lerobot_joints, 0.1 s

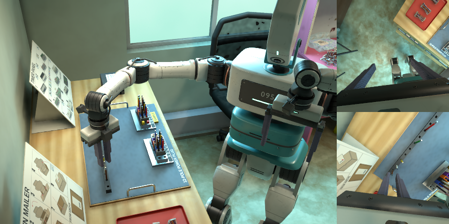R joints 93 56 -84 68 -91 98 -64, 532 -441 128, -1 1 -100, -97 24 1, 21. L joints 135 35 -98 106 -50 97 -109, 350 130 314, 0 0 -100, 0 -100 0, 128. Torso joints 312. Base. Camera 1253 233 1035, -71 -40 -58, -51 86 2
{"right_j1.pos": 92.7, "right_j2.pos": 55.8, "right_j3.pos": -84.5, "right_j4.pos": 68.1, "right_j5.pos": -91.0, "right_j6.pos": 98.4, "right_j7.pos": -63.8, "right_grip.pos": 16, "left_j1.pos": 135.0, "left_j2.pos": 35.4, "left_j3.pos": -98.2, "left_j4.pos": 106.4, "left_j5.pos": -49.9, "left_j6.pos": 97.4, "left_j7.pos": -108.9, "left_grip.pos": 100, "t1.pos": 311.6, "forward.pos": 0.0, "left.pos": 0.0, "turn_left.pos": 0.0}

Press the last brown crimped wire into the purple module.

{"right_j1.pos": 91.9, "right_j2.pos": 56.2, "right_j3.pos": -84.7, "right_j4.pos": 68.9, "right_j5.pos": -91.5, "right_j6.pos": 97.0, "right_j7.pos": -63.6, "right_grip.pos": 16, "left_j1.pos": 134.9, "left_j2.pos": 35.5, "left_j3.pos": -98.2, "left_j4.pos": 106.4, "left_j5.pos": -49.9, "left_j6.pos": 97.4, "left_j7.pos": -109.0, "left_grip.pos": 100, "t1.pos": 311.7, "forward.pos": -0.2, "left.pos": 0.0, "turn_left.pos": 0.0}
